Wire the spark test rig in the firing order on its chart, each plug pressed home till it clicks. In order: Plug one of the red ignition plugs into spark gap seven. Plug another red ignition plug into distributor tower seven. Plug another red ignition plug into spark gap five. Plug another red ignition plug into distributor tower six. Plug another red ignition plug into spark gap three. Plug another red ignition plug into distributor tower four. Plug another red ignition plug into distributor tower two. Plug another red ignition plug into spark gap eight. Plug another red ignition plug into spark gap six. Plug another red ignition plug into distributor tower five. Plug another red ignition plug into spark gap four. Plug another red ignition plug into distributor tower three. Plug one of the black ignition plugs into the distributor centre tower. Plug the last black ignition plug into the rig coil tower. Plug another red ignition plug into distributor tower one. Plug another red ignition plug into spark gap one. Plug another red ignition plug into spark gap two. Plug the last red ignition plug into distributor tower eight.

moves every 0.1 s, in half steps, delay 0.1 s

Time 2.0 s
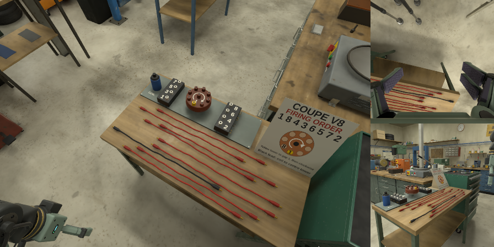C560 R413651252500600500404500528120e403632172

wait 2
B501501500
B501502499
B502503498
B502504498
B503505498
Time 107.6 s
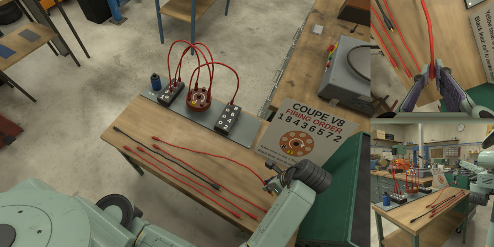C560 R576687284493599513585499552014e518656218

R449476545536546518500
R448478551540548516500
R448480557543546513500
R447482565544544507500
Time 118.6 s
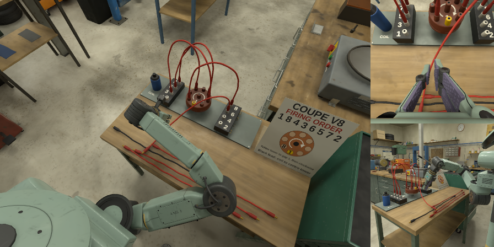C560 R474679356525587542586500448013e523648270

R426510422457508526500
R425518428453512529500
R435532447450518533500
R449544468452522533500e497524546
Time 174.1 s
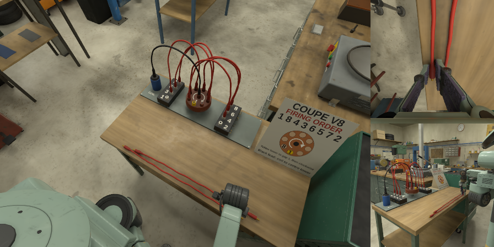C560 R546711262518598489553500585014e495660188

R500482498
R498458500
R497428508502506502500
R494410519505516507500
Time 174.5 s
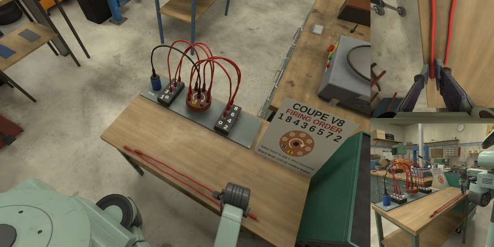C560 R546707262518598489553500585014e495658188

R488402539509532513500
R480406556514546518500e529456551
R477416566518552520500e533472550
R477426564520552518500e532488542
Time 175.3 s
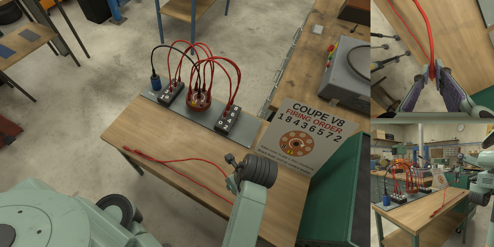C560 R538672283496600509592500539014e504646203

R462452588535546508500e515512512
R460462594540544506500e512516503
R457472602542538504500e504510498
R452480608544534503500
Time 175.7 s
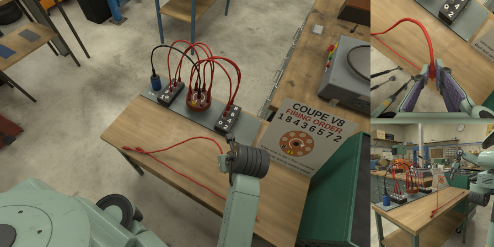C560 R531662302499594533600499506014e506647206

R452492609544528499500
R454500610545522495500
R454508610545516495500
R454514608543514493500
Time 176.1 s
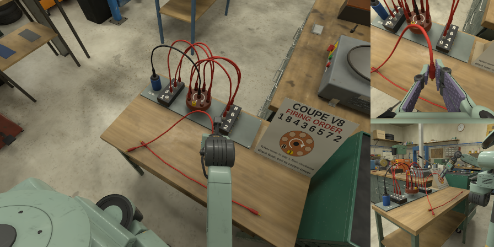C560 R522660325510580559599500484014e507647207

R454518610541512492500e527510531
R454518606541508490500e543526551
R459520602539508490500e548528561
R461520600537508490500e542516573
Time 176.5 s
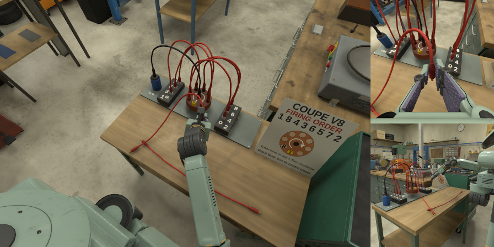C560 R513663349520559578597500475014e512648214

R465520599535506490500e541520585
R470520595533504490500
R482524589529500491500
R498526578525498493500
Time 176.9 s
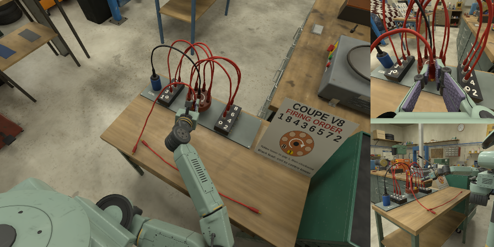C560 R507667370528536589595500470014e522653231

R504532559519498496500e528570559
R506536537510498497500
R504524517
R504510504
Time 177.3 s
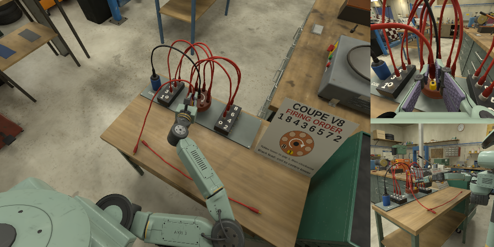C560 R507673383527523593596501472014e529667244

hold
hold
hold
R502508500502500498500
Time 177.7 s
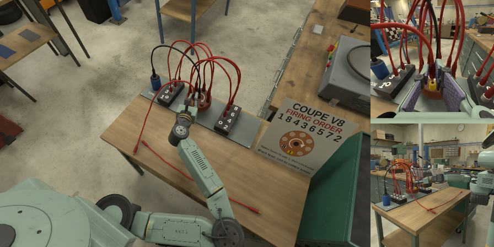C560 R507675383527523593596500472014e529668245

R502514498506500499500
R502516498
R500514500
R500514500
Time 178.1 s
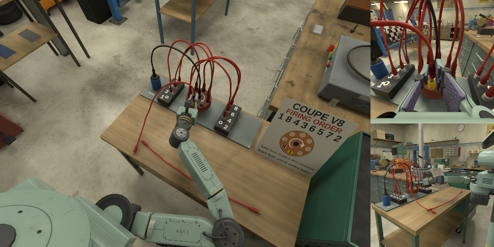C560 R508677383527520594596500472014e530673244

R500518500
R500522500e500506500
R500524502e500504502
R502524502e500508504
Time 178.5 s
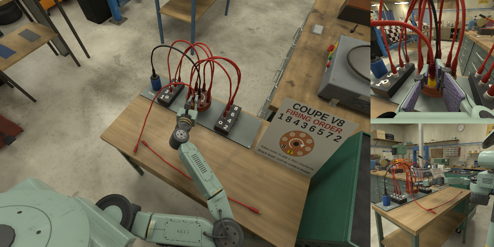C560 R508679383527519594596500472014e530676244

R502526502e500510504
R502516502
R502506502
R502502502
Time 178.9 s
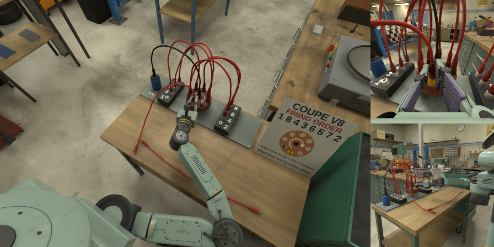C560 R508681383528518594596500472014e530677244

R502498502
hold
hold
R500496500
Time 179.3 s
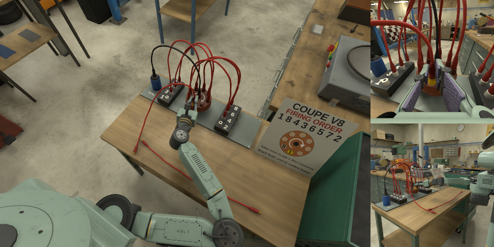C560 R508680383527520594596500472014e530675244

R500498500500500500510
R500498500500500498507
hold
R500500500500500500500
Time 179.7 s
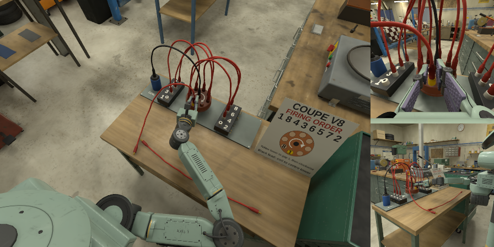C560 R508680383528520594596499472021e530675244

R499498492
R495494475
R489488457494502501500e492468463
R484482442481506506500e483420456
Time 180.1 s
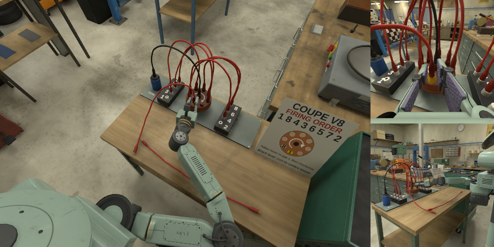C560 R507679380528521594596500472021e529675242

R473478435469508511500e468380460
R451482432456508513500e462378480
R426488436450506515506e475414511
R408498442452502515500e493458546
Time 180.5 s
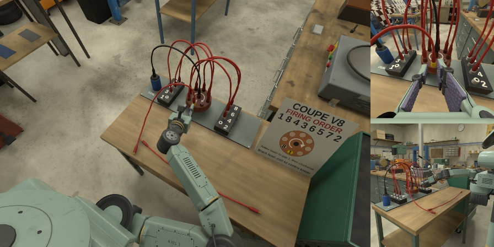C560 R499675366530545584594500467021e524654234

R395506444454500515500e506484575
R393510448456498513500e508490595
R391514450454498515500e500486609
R395520450450496515500e493490620
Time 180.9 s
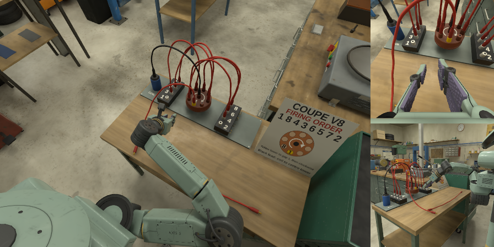C560 R476676355523572565594500467027e524649248

R398524453448496517500e483484617
R396530455444496516500e472470608
R398536455442494516500
R402540457444494516500
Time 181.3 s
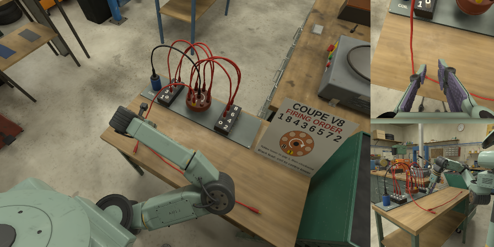C560 R455682345511593534595499470027e521644271

R412548460448496517500e470522609
R425560468454496513500e479546604
R450564479469496509500e485540569
R475554489485498504500
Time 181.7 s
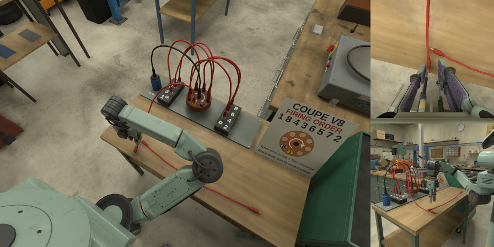C560 R437693338500600500596500473027e515646292

R494534495
R500520500
R500510502
R500504500
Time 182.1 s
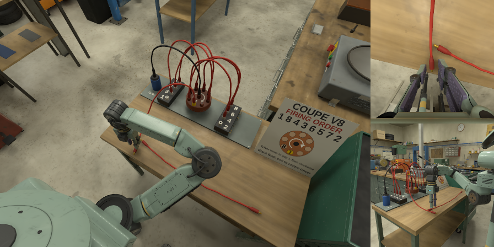C560 R436700337499600496596500473027e515650296

hold
hold
hold
R500518502494498501500
R498538504490496503500
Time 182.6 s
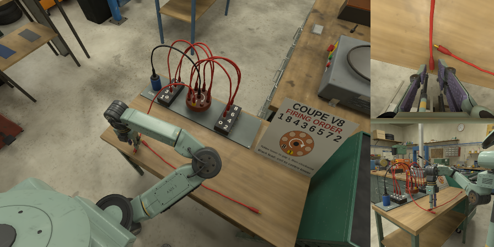C560 R436700337499600497596500473027e515650296

R498548504488496503500
R498542502490496503500
R500528502
R500516502498498500473
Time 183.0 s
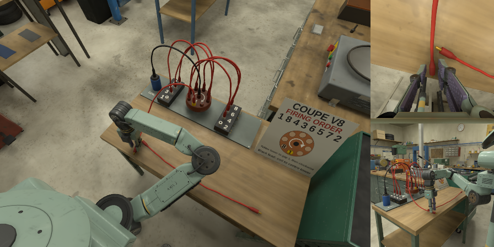C560 R435709338497599488597500476027e515655300

hold
hold
hold
hold
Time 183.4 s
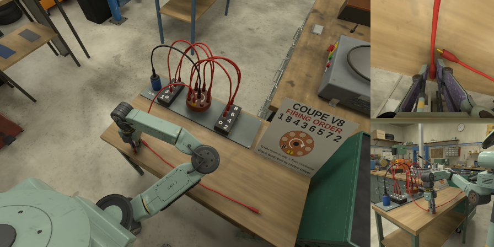C560 R435711338497599487597500477015e515656300

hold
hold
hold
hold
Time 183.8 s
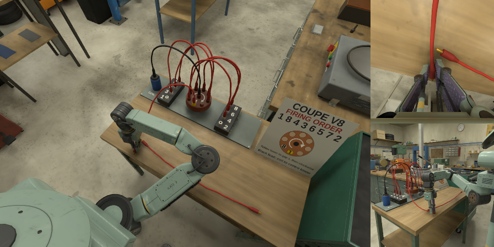C560 R435711338497599487597500477014e515656300

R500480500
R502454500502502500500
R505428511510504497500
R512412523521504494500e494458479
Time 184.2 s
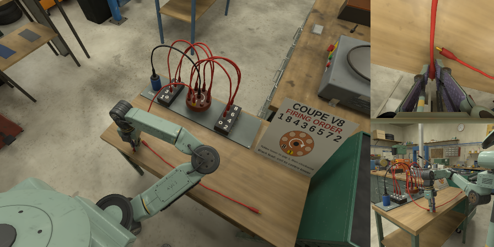C560 R435706338497599488597500476014e515654299

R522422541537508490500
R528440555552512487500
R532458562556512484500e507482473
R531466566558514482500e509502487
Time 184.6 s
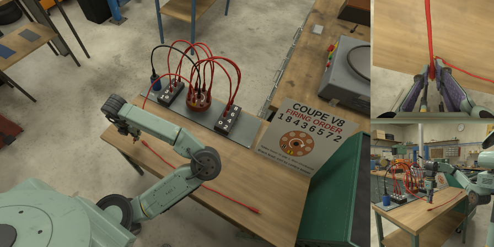C560 R440691346504599513596500471015e514645293

R533474568556514482500e503494486
R535476570556514480500e501496494
R538478578557516478500e497506512
R539482585555518476500e492500519
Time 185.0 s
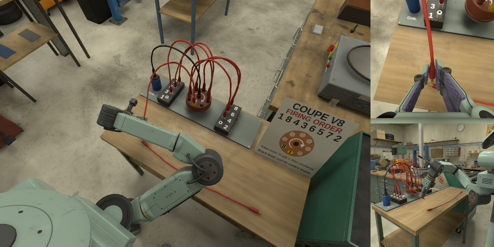C560 R447684360522584550592500461014e515644290

R544484595553518474500e486510535
R547484602551518473500e482510540
R547492602545518477500
R548498598541516476500
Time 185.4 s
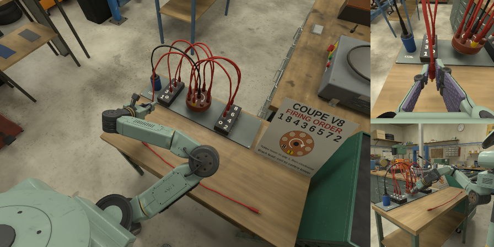C560 R457680380543555572586500449014e512646297

R545510587532510479500
R544522575524506484500
R536532554517504490500
R523534533511502493500
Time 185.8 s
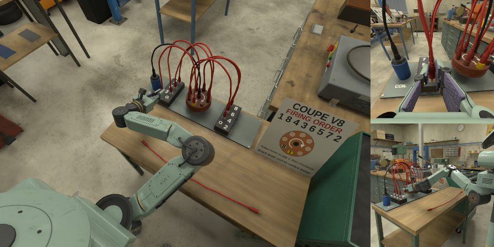C560 R467682398556529577581500441014e508647304

R510524515
R503512506
hold
hold
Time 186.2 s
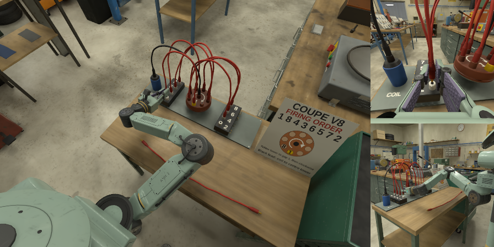C560 R471686403558524578580500440014e508650306

hold
hold
hold
hold
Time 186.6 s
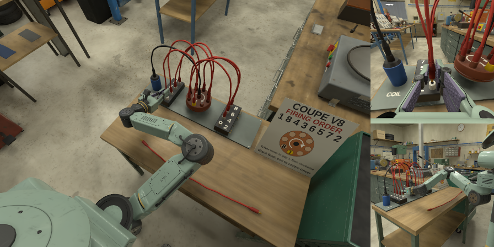C560 R470687403558524578580500440014e508650306

hold
R500504500504500496500
R500508498509500493500
R500510498513500491500
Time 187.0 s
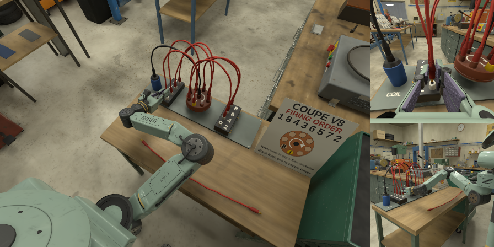C560 R471687403558522578580500441014e508650307

R502510498511500493500
R500512500507500495500
R500512500
R500514500
